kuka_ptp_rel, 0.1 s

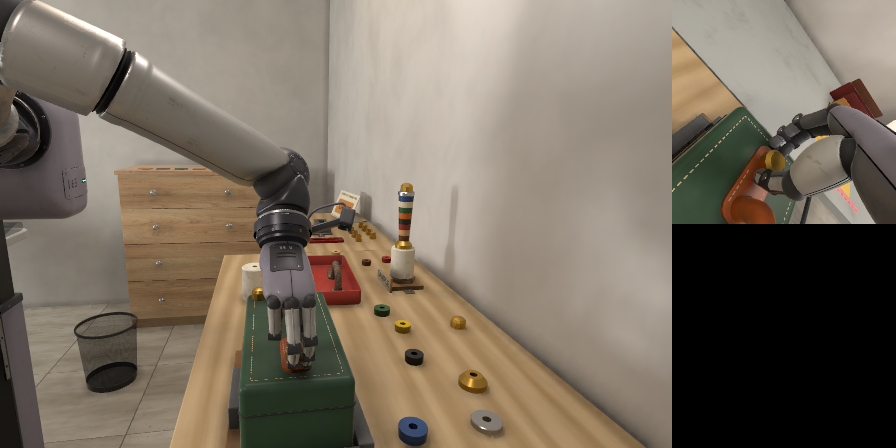R joints 126 55 32 98 76 82 -52, 482 -379 941, 0 0 -100, 0 -100 0, 25, tips 14 20 105, 20 57 105, 5 57 105, -8 35 49. Torso joints 795. Base. Camera 451 -782 1168, 17 96 -21, 99 -17 2

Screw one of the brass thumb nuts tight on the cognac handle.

PTP_REL {A1 3.91, A2 4.91, A3 -2.47, A4 2.63, A5 -4.47, A6 -5.20, A7 -10.59}
GRIP(23.9)
SET_thumb({thumb_x -0.8, thumb_y -0.5, thumb_z -0.9})
